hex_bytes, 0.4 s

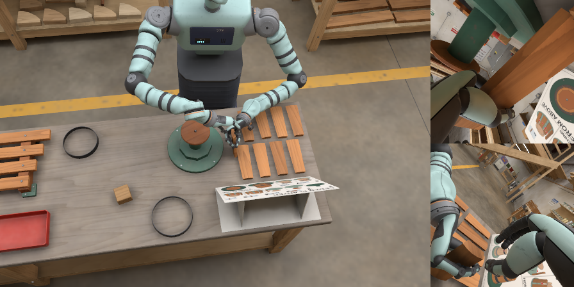R 119 1344 733, 28 96 -8, 96 -28 0, 29, tips 13 19 104, 18 61 105, 4 60 105. L 142 1435 714, 8 -6 -99, 100 0 8, 0, tips 12 -31 104, 18 -42 105, 4 -40 104. Base. Camera 2381, 4 89 45, 100 -4 0

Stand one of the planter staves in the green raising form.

8327A48947898C84A3A2C800800800800800800800800800800800800800800800FFF800800800800800800800800800800800800
